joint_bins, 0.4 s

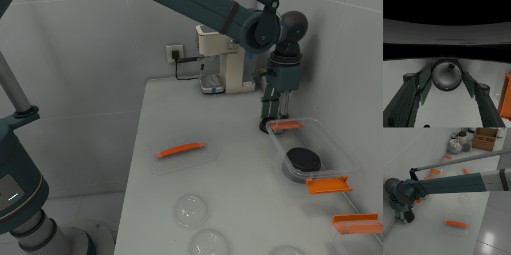R joints -46 53 118 0 90 1, 768 756 35, 0 0 -100, 71 -71 0, 81. Torso joints 188. Camera 994 86 499, -55 59 -59, 76 65 -6

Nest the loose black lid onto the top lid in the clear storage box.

128 125 123 128 128 128 124 128
